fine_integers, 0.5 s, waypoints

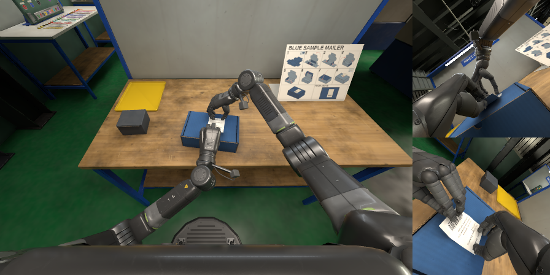R 560 -56 948, 7 -1 -100, 15 99 0, 28, tips 15 26 124, 21 68 125, 4 69 126, -12 69 122, -27 71 109. L 470 -40 957, 84 -12 -52, -51 11 -85, 0, tips 15 -40 123, 21 -51 125, 4 -51 125, -12 -47 121, -28 -49 110. Base. Head 0 52. Camera 73 0 1427, 61 0 -79, 0 -100 0
55989,-5570,94823,2382,30615,-145,2767,1514,2565,12422,2093,6809,12504,386,6856,12562,-1249,6929,12186,-2732,7132,10908,47029,-4028,95688,-14710,17509,-9470,0,1539,-3987,12340,2052,-5069,12535,435,-5089,12547,-1202,-4739,12134,-2801,-4860,10966,0,0,0,-5,9012

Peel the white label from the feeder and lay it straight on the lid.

55930,-5304,93543,2390,30591,-78,2800,1526,2533,12428,2090,6827,12508,389,6851,12588,-1252,6923,12189,-2728,7116,10906,46933,-4022,95459,-14727,17521,-9434,0,1643,-4999,11922,2023,-4290,12204,397,-4733,12369,-1261,-4668,12062,-2792,-4857,10966,-5,-19,-3,-2,9011
